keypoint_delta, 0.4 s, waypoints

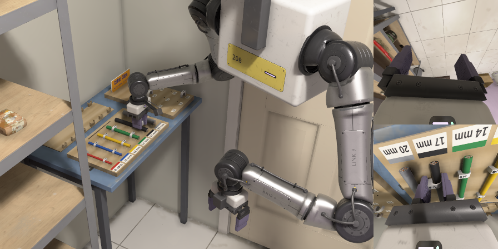R -166 1057 1534, 0 100 1, -48 0 -88, 26. L 132 971 960, 0 100 0, 66 0 -75, 94. Base. Camera 1903, 1 57 82, 100 -2 0

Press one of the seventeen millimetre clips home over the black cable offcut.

R499510500488501479512500523 L500500500 B500500500
